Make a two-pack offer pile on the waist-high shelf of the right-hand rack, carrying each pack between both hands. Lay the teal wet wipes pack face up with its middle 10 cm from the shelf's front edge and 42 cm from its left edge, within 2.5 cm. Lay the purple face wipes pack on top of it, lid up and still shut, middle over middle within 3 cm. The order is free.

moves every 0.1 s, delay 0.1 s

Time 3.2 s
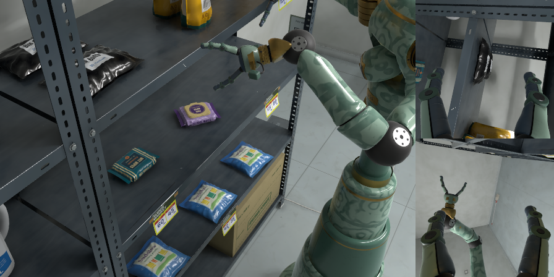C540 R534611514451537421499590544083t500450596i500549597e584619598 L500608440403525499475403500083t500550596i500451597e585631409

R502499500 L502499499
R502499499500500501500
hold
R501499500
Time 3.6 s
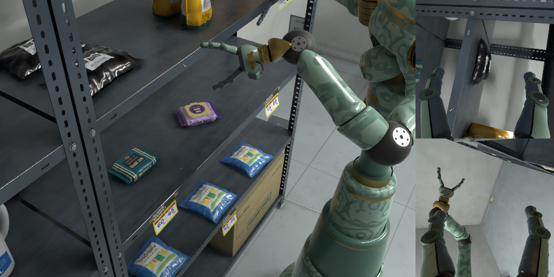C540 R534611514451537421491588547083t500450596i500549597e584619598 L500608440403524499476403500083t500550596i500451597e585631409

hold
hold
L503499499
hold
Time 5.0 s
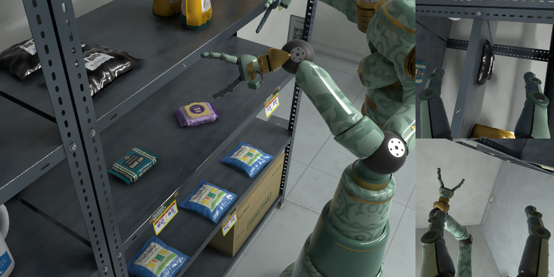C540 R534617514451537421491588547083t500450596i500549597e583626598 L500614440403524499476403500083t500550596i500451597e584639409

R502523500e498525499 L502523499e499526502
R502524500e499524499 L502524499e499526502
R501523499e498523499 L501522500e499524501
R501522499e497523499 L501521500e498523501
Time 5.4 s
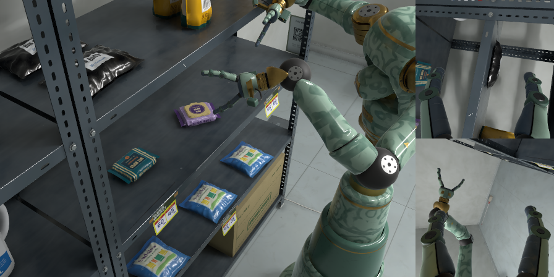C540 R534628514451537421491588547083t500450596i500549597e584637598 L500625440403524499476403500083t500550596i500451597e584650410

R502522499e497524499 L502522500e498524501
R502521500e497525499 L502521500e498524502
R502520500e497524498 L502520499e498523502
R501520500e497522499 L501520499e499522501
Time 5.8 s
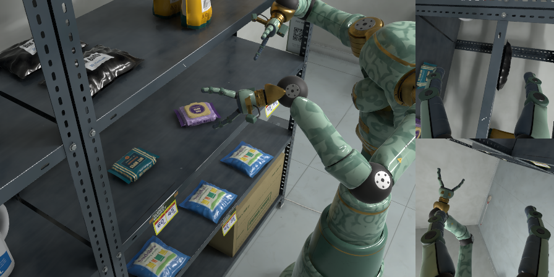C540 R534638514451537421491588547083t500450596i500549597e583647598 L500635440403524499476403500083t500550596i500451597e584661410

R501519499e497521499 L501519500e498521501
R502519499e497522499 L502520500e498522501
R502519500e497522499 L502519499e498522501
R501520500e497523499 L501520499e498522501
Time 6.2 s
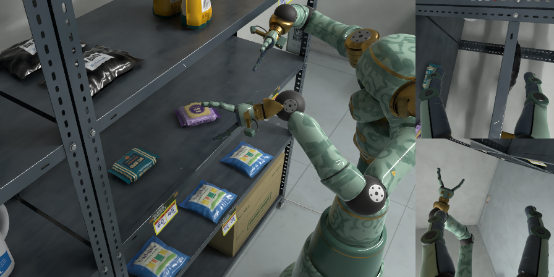C540 R534647514451537421491588547083t500450596i500549597e583656598 L500644440403524499476403500083t500550596i500451597e583671410

R501520500e497523499 L501520500e498521501
R502519499e497521499 L502519500e498521501
R502518499e497521499 L502518499e498521501
R501519500e497521499 L502518499e498521501
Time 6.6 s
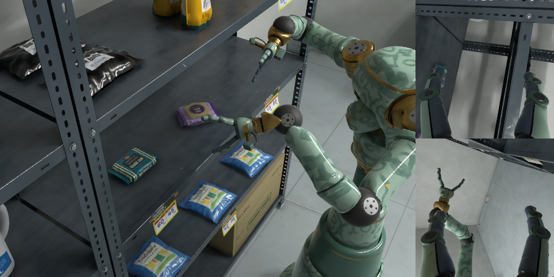C540 R534656514451537421491588547083t500450596i500549597e582666598 L500653440403524499476403500083t500550596i500451597e583680410

R501519500500500499500e497521499 L501519499e498521501
R502518500e497521499 L501519500e498520501
R502519499e498520499 L502519500e498520500
R501519499e497521499 L502518499e497521500
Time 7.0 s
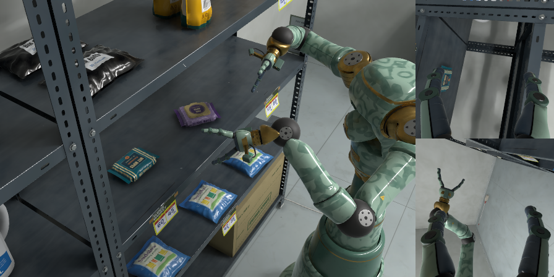C540 R533665514451538421492588547083t500450596i500549597e582675598 L500662440403524499476403500083t500550596i500451597e582690410

R501520500e497523499 L501520499e497522501
R501520500e497523499 L501520500e497522501
R502520500e497523499 L502520500e497522501
R502520499e497523499 L502520499e498523501
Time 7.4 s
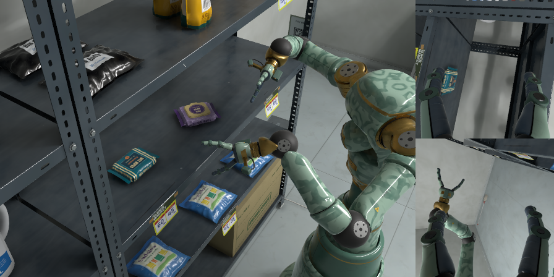C540 R533674514451538421492588547083t500450596i500549597e581684598 L500671440403525499475403500083t500550596i500451597e581699410

R501519499e498521499 L501519499e498521501
R501516500e497518499 L501516500e497518500
R502519500e498520500 L502519500e497520500
R502520500e497523499 L502521500e497523500
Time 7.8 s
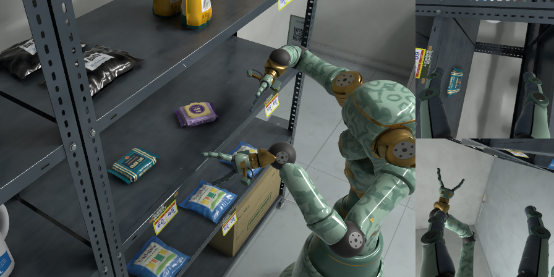C540 R533682514451538421492588547083t500450596i500549597e581693598 L500679440403524499476403500083t500550596i500451597e581708410

R501521500e497523499 L501521499e497523501
R501520499e497522499 L501519499e497522501
R502518499e497521499 L501518500e497520500
R502518500e497521499 L502518500e497521500
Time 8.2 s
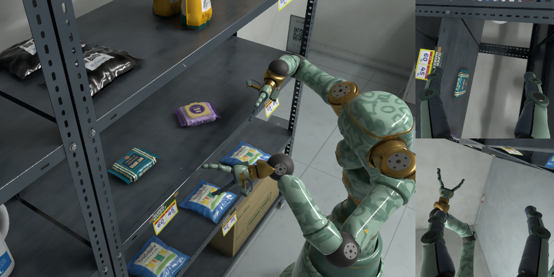C540 R533692514451538421492588547083t500450596i500549597e581702598 L500689440403525499475403500083t500550596i500451597e580719410

R501519500e498521500 L502519499e497522500
R501520500e497522499 L501519500e496522501
R501519500e497522499 L501519500e496522501
R502519500e497522499 L502519500e497522500
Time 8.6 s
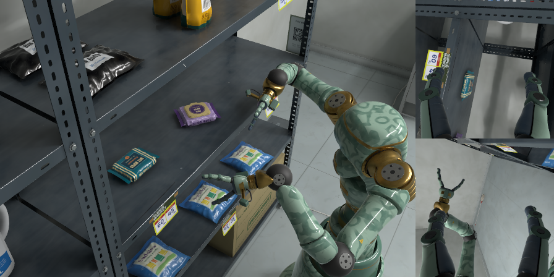C540 R533701514451538421492588547083t500450596i500549597e580711598 L500697440403525499475403500083t500550596i500451597e579728410

R502517500e496522499 L502517500e496521500
R502514500e494523498 L502514499e494519501
R502511500e494519498 L501511499e495516501
R502508499e496513498 L501507500e497511501
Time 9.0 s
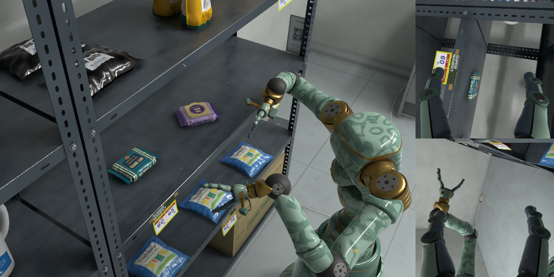C540 R534708514451538421492588547083t500450596i500549597e579720598 L500705440403525499475403500083t500550596i500451597e577737410

R502505499500500501500e497508499 L502504500e499507501
Re498505499
hold
hold
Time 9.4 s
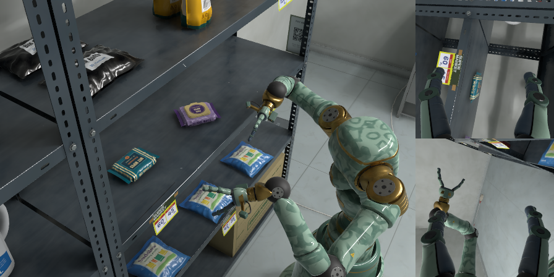C540 R534711514451537421491588547083t500450596i500549597e578724598 L500707440403524499476403500083t500550596i500451597e576740410

hold
R501500500 Lt500490504i500505502
Lt500468507i500515505
Lt500449502i500530507
Lt500439487i500537504
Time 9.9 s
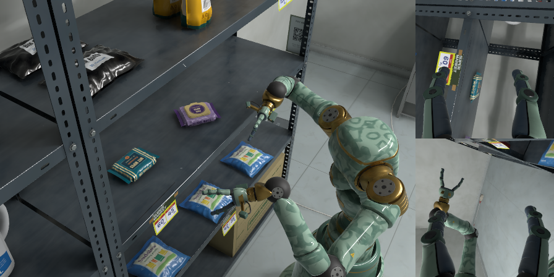C540 R534711514451537421491588547083t500450596i500549597e578724598 L500708440403524499476403500059t500529603i500459600e576740410

Lt500453482i500528501
Li500516499
Lt500487491i500510499
hold
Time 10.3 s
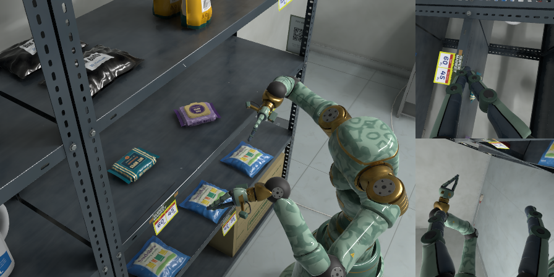C540 R534711514451537421491588547083t500450596i500549597e578724598 L500708440403524499476403500000t500483593i500478604e576741410

Lt500493494i500513500
Rt500506502i500495502 Li500513500
Rt500528507i500485505 Lt500493493i500512500
Rt500549504i500470507 Lt500490490i500510500
Rt500562490i500463504 Lt500490490
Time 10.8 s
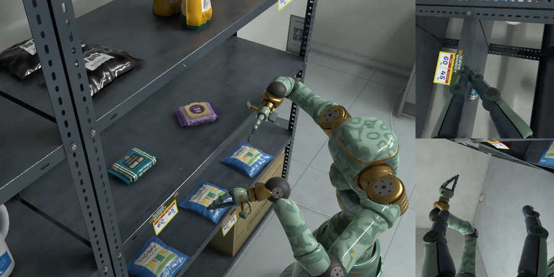C540 R534711514451537421491588547074t500460600i500544599e578724598 L500708440403524499476403500000t500485594i500478604e576741410

Rt500547485i500473501 Lt500490490i500508500
Lt500491491
Ri500491499 Lt500492492
Rt500508494 Lt500491490i500507500
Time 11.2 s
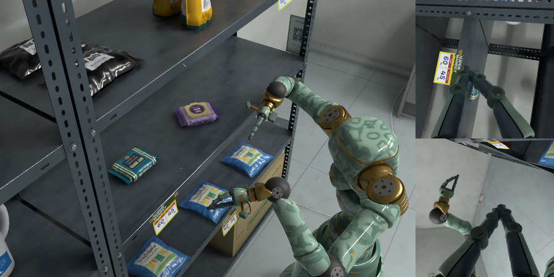C540 R534711514451537421491588547000t500515595i500520604e578724598 L500708440403524499476403500000t500485593i500478604e576741410

Ri500489500 Lt500497496i500508500
Rt500507494 Lt500508501
Rt500508493i500490500 Lt500514502i500508500
Rt500509492i500491499 Lt500514502
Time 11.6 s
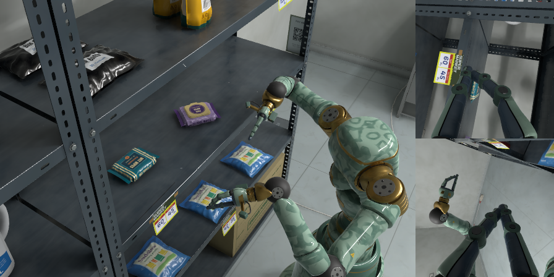C540 R534711514451537421491588547000t500514595i500521604e578724598 L500708440403524499476403500000t500491594i500482604e576741410

Lt500514501i500504500
Rt500510491i500492500 Lt500513500
Rt500513488i500491500 Lt500511500
Rt500512489i500493500 Lt500506500i500501500
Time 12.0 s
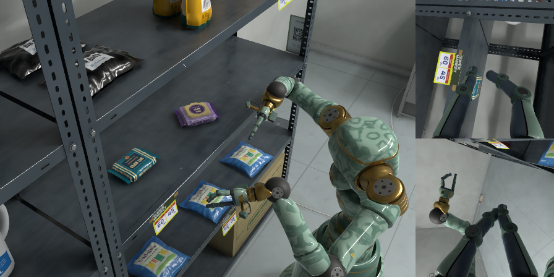C540 R534711514451537421491588547000t500513595i500520604e578724598 L500708440403524499476403500010t500509595i500488604e576741410

Rt500509491 Lt500504501
Ri500493500
Rt500509491
Rt500508491
Rt500509490
Rt500504496
Rt500493501i500492500
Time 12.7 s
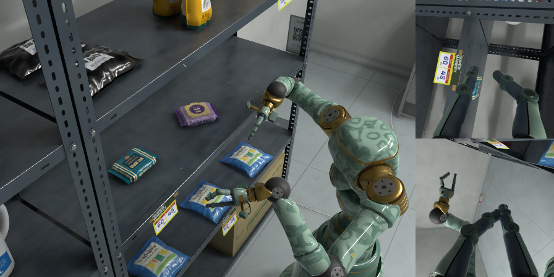C540 R534711514451537421491588547000t500514592i500521604e578724598 L500708440403524499476403500015t500514596i500488604e576741410

Rt500486502
Rt500486502
Rt500486501i500496500
Rt500486500
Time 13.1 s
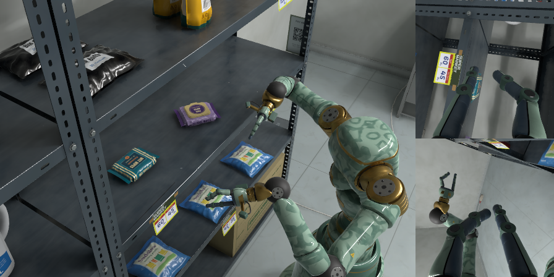C540 R534711514451537421491588547004t500499595i500514604e578724598 L500708440403524499476403500015t500514596i500488604e576741410

Rt500489500
Ri500499500
Rt500497501i500499500
Rt500498501
Rt500499501
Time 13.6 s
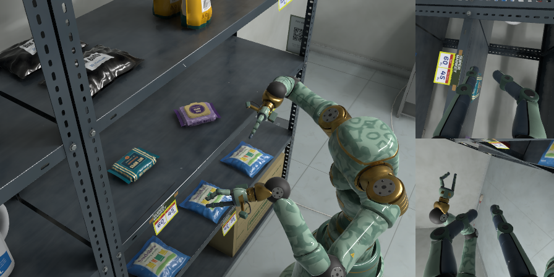C540 R534711514451537421491588547015t500485596i500511604e578724598 L500708440403524499476403500015t500514596i500488604e576741410

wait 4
R502499500
hold
R502499500
hold
hold
Re500498500
Re503490501
Re505488503 L502499500500499501500
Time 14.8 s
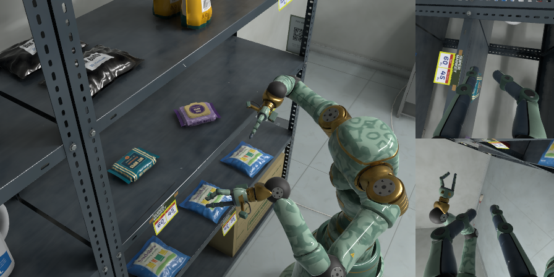C540 R534711514451537421491588547015t500485596i500511604e579723598 L500708440403524499476403500015t500514596i500488604e576741410

Re504490503
Re502492502 L501499500500500500500
Re501493502
hold
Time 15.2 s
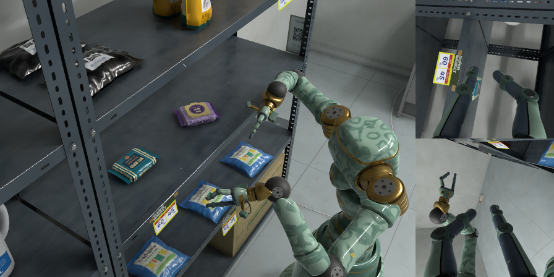C540 R534711514451537421491588547015t500485596i500511604e582718600 L500707440403524498476403500015t500514596i500488604e576741410

Re501495500 Le499500501
hold
Re501495500 Le499500500
hold
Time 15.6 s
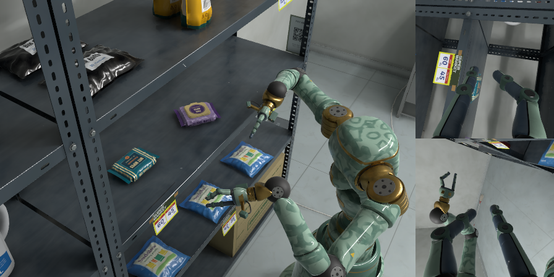C540 R534711514451537421491588547015t500485596i500511604e583716600 L500707440403524498476403500015t500514596i500488604e576741410

Re501496499
hold
Re501495500 Le499500501
hold
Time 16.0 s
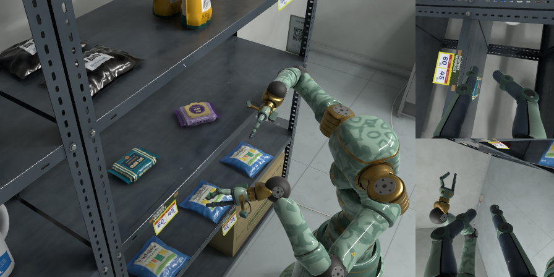C540 R534711514451537421491588547015t500485596i500511604e584714600 L500707440403524498476403500015t500514596i500488604e576740410

hold
Re501494500 Le498500501
hold
hold
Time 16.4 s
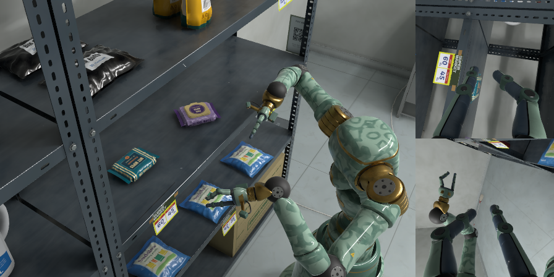C540 R534711514451537421491588547015t500485596i500511604e584713600 L500708440403524498476403500015t500514596i500488604e576740410

hold
hold
R500499499
R495500497502501501500 L500500500
R487501495504502503500 L497501502500501500500
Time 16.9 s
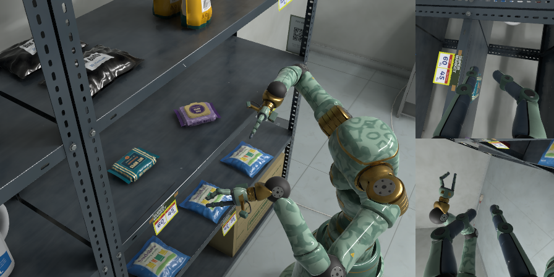C540 R534711514451537421491588547015t500485596i500511604e585712600 L500707440403524498476403500015t500514596i500488604e576740410

R475502492506502506500 L494502504500502500500
R465502489508503508500e476478485 L491502506500502500500
R459503487510504509500 L489502507500502500500
R456503486511504510500 L489502508500503500500
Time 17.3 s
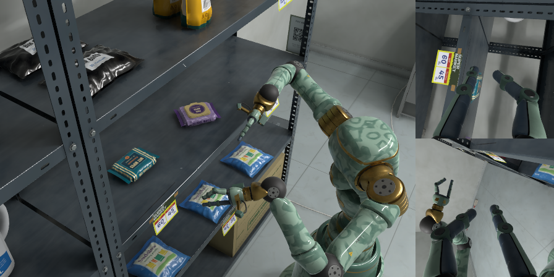C540 R523712511445540427486582555015t500485596i500511604e577706596 L497708442403524500476403500015t500514596i500488604e575741412

R455504486511504510500 L489503508500503500500
R454504486511505511500e472484471 L489503508500503500500
R454504486511505511500e473485468 L489502508501502501500
R455503486511505511500 L489502508501502501500
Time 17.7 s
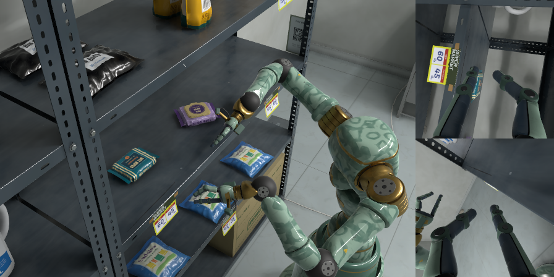C540 R502714505434543438479569569015t500485596i500511604e564698585 L492710446403524505476403502015t500514596i500488604e572740415

R455503486511504510500 L489502507500503500500
R455504486511504510500 L488503508500503500500
R455504486511505511500 L488503508500503500500
R455504487511505511500e478502457 L489502508500503500500
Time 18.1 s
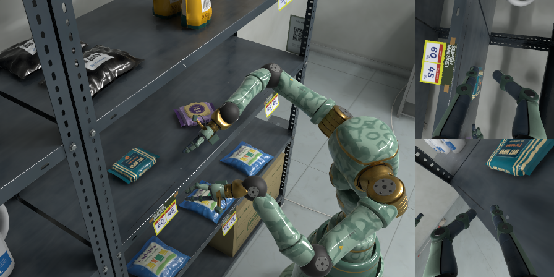C540 R481716499424541450474552581015t500485596i500511604e553695570 L486712449403524508476403502015t500514596i500488604e569740418

R455504486510504510500e481503454 L489502508500502500500
R455504486510504510500 L489503508500502501500
R457504488510505510500 L490503508500503501500
R461503489510504509500 L491502507500503500500
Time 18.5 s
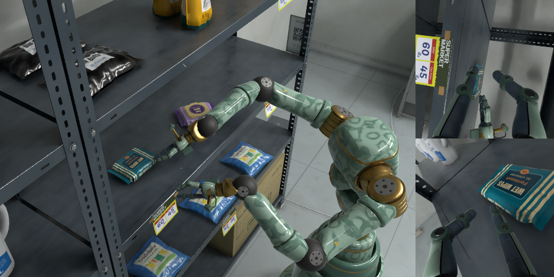C540 R459718493415536461473534590015t500485596i500511604e544697551 L480713453404524512476403503015t500514596i500488604e567739422

R472501492507503507500 L493500505
R484500496504502505500 L496500504
R494500500
hold
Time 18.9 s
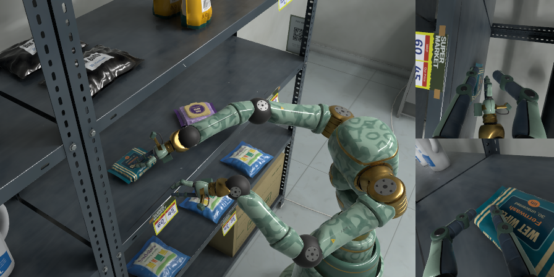C540 R445720489410531469474520594015t500485596i500511604e541705532 L476714455404524515476403503015t500514596i500488604e565738425

R503499501
hold
hold
hold
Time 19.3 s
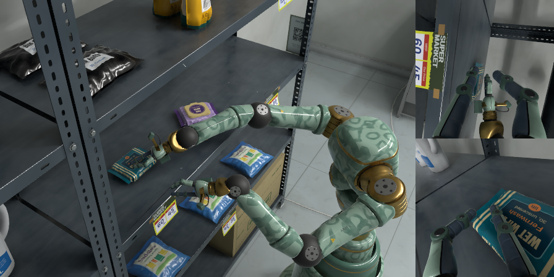C540 R444720489410531469474520595015t500485596i500511604e541706531 L476714456404524515476403503015t500514596i500488604e565738425

hold
hold
L501499501
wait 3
R504502499
R503505497
R501509495
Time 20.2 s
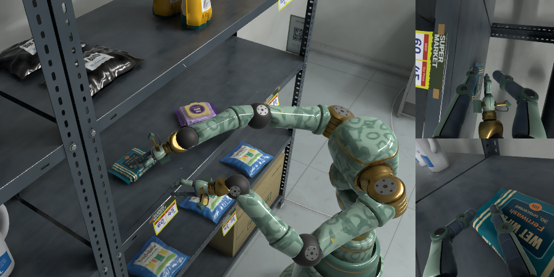C540 R444720489410531469474520595015t500485596i500511604e541706530 L476714456404524515476403503015t500514596i500488604e565738425

R501512494
R502511495
R503508498
R506505500
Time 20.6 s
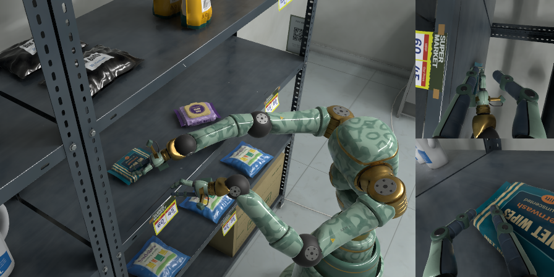C540 R443725486410531469474520595015t500485596i500511604e541711525 L476714456404524515476403503015t500514596i500488604e565738425

R511503502500498500500
R516503503500495500500
R520502504500494500500
R522501504500493499500
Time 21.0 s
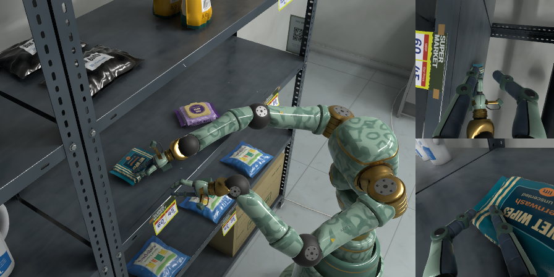C540 R447726487411530465470520593013t500485596i500510604e540707531 L476714456404524515476403503015t500514596i500488604e565738425

R523501504500492499500
R523501504500493500500
R523501505500493500500
R523501504500492500500
